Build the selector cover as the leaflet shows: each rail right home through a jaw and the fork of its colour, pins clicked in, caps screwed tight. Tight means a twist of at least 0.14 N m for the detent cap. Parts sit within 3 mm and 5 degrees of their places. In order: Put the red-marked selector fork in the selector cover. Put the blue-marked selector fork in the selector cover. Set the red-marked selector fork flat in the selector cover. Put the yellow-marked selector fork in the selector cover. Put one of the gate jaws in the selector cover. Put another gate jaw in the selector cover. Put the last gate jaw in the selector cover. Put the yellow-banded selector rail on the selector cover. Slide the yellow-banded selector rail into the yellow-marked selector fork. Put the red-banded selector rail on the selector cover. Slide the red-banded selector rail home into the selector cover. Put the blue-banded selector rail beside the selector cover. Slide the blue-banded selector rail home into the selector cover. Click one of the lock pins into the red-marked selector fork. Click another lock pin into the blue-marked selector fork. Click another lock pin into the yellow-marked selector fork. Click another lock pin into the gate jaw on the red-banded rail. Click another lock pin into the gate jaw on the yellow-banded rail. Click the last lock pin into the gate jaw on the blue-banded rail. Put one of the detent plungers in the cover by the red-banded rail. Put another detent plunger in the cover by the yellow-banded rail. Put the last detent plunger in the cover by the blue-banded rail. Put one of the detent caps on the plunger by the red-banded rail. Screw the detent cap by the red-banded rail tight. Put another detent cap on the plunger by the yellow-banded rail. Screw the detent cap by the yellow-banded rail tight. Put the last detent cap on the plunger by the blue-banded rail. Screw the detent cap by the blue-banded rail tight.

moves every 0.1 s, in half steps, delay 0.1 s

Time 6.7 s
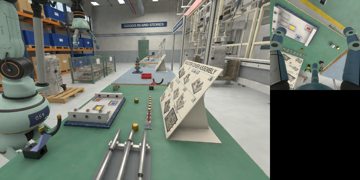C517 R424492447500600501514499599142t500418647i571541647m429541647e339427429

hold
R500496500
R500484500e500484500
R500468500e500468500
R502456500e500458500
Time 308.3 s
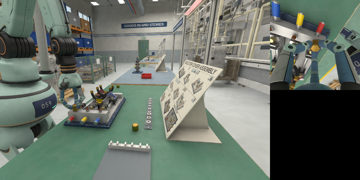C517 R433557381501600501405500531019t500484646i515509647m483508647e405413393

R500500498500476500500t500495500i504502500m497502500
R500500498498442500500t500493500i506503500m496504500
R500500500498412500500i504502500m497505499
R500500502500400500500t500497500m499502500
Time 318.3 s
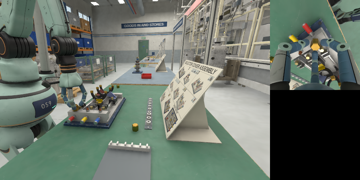C517 R433557382501600500464500593033t500475646i521512646m479512647e405413393

hold
hold
R500500500500508500500t500504500i496498500m504498500
R500500500500516500500
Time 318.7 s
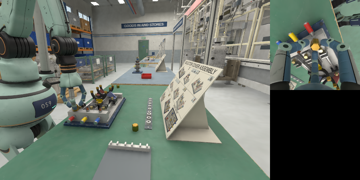C517 R433557382501600500463500593033t500476646i521512647m479512647e405413393

R500500500500526500500t500504500i496497500m504498500
R500500500500538500500t500504500i496497500m505498500
R500500500502568500500t500504500i496497500m504498500
R500500500502596500500t500504501i500501500m504497500
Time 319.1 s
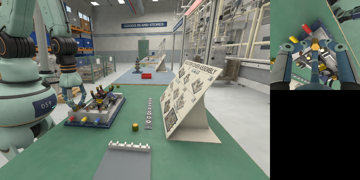C517 R433557382501600500487500599022t500481646i517509647m484510647e405413393

R500500500500608500500t500504498i492497496m506496497
R500500500500608502500t500513493i480490489m517489489
R500500500502610500500t500521487i471485480m526484480
R500500500502610500500t500523486i470484478m528483478
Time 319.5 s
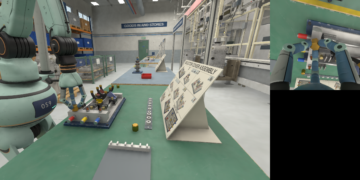C517 R432557382501600500562499579019t500483646i516508646m486508646e405413393

R500498500500610500500t500522487i470485479m528484479
R500498500500610500500
R502498500502610500500
R502498500502608500500
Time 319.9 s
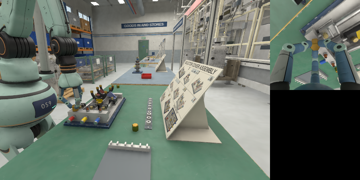C517 R432557382501600500600499508018t500483646i516508646m486508646e405413393

R502498500500612500500
R502498500500612500500
R502498500502608500500
R502498500502608500500
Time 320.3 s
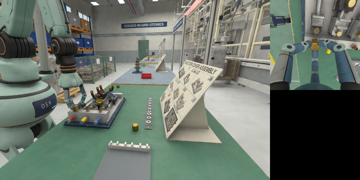C517 R432557382501600501574500432018t500483646i515508646m486508646e405413393

R502498500500612500500
R502498500500612500500
R502498500500610500500
R502498500500612500500
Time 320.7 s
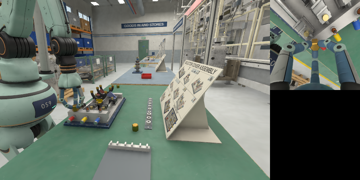C517 R432557382501600501500501400018t500483646i515508646m486508646e405413393

R502498500500610500500
R502498498500608500500
R502498498500610500500i472484480
R502498498500612500500
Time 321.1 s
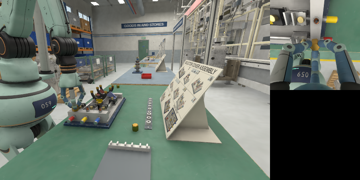C517 R432557382500600500427501432018t500483646i515508646m486508646e406413393

R502498498500610500500
R502498498500608498500
R502498498500588498500
R502498498500564500500
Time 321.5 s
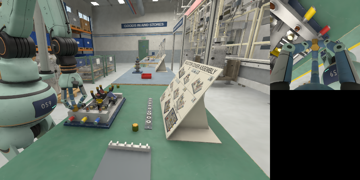C517 R432557382501600500400501505018t500483645i515508646m486509646e406413393

R502498498500534500500
R502498498500512500500
hold
hold
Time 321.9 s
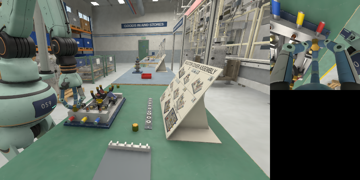C517 R432557382501600501404500527018t500483645i515508646m486509646e406413393

R500500500500500500500
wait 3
R500498498500506500500t500514493i482490489m518490489
R500498498500512500500t500502499i497498499m503498499
R502498498500500500500t500498500i501501500m499501500
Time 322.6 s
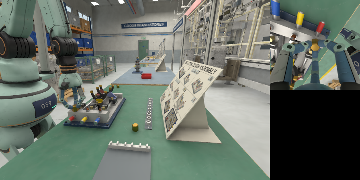C517 R432557382500600501405500530019t500483646i516508646m485509646e406413393

R500498498500476498500t500496500i503502500m497501500
R500500500500442498500t500496500i504502500m497502500
R500500500500412500500
R500500500498398500500t500499500i502501500m498502500
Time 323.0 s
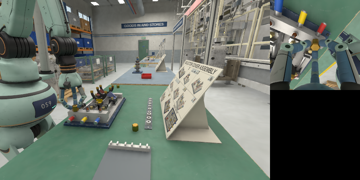C517 R433557382501600501400501501027t500479646i519510646m482511647e405413393

R500500500498396500500t500499500i501501500m498501500
R500500500500396500500
R500500500500394500500
R500500500500396500500t500499501m499500500
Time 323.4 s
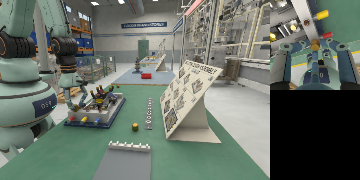C517 R433557382501600501428501430030t500477646i521511647m480512647e405413393

R500500500500396500500t500498501
R500500500500398500500
R500500500500398498500
R500500500500396498500
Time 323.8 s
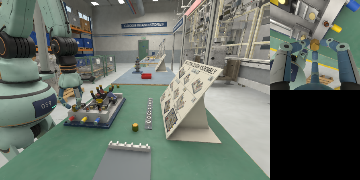C517 R433557382501600501498501400032t500476647i521512647m479512647e405413393

R500498500498394500500
R500498500498396500500
R500500500500396500500
R500500500500396500500
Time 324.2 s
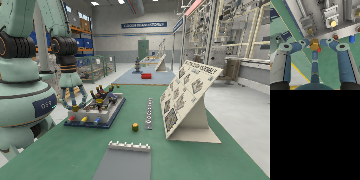C517 R433557382501600500570500428032t500476647i521512647m479512647e405413393

R500500500500396500500
R500500500500396500500
R500500500498396500500
R500500500498396500500
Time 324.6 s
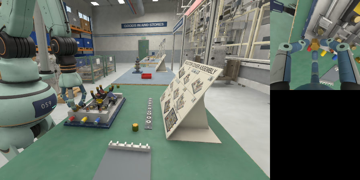C517 R433557382501600501600499498032t500476647i521512647m479512647e405413393

R500500500500396500500
R500500500500398500500
R500500500500398500500
R500500500498396500500
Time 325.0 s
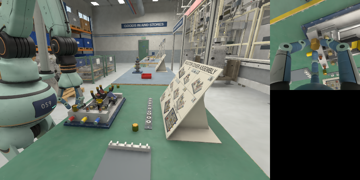C517 R432557382501600501572499569032t500476647i521512647m479512647e405413393

R500500500498396498500
R500500500500394498500
R500500500500400500500
R500500500498412500500
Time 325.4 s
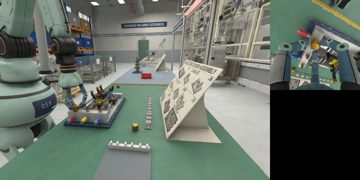C517 R433557382501600501502499600032t500476647i521512647m479512647e405413393

R500500500498432500500
R500500500500462500500
R500500500500488500500
R500500500500498500500
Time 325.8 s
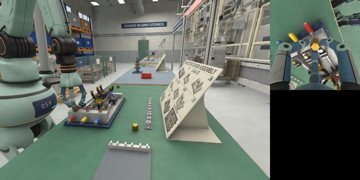C517 R433557382501600501462500592032t500476647i521512647m479512647e405413393

hold
hold
R500500498500508500500t500505500i496498500m505497500
R500500498500518500500
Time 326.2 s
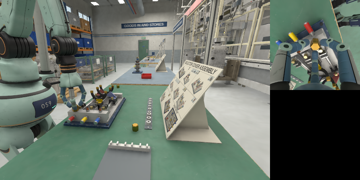C517 R433557382501600501463500593030t500477647i520511647m480511647e405413393

R500500500500526500500t500506500i496498500m505497500
R500500500500538500500t500505500i495498500m505497500
R500500500500562500500t500505500i499500500m501500500
R500500500502584500500t500505498i494497497m506496497
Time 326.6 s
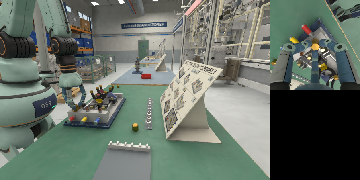C517 R433557381501600500493500600022t500482647i517510647m484510648e405413393

R500500500502598500500t500513493i482490490m518489489
R500500500500600500500t500522487i472485481m527483481
R500500502500598502500t500523486i470484478m529482478
R500500502502598500500
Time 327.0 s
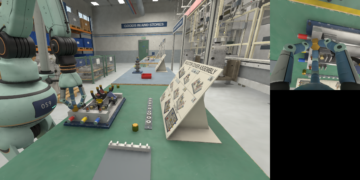C517 R432557381501600500562499578018t500484646i516508646m486509646e405413393

R502498500502598500500i471485479m528483479
R502498500500598500500i471485480
R502498500500598500500
R502498500502598500500
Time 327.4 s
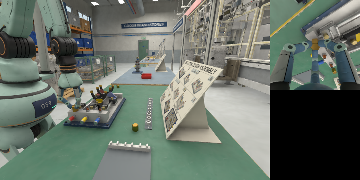C517 R432557382501600500599499516018t500484646i516508646m486508646e405413393

R502498500502598500500
R502498500500598500500
R502498500500598500500
R504498500500596500500
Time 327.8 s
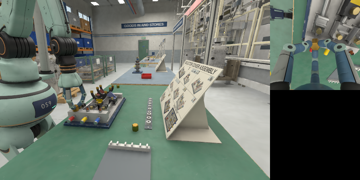C517 R432557382500600501584500446018t500484646i516508646m486508646e405413393

R504498500500578500500
R502498500500558498500
R502498498500548498500
R502498498500546500500
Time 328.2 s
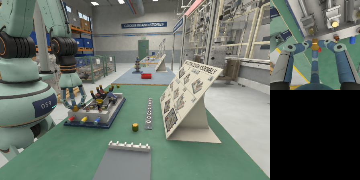C517 R432557382501600500549500413018t500484646i515508646m486508646e405413393

R502498500502546500500
R502498498500546500500
R502498498500546500500
R502498500500546498500
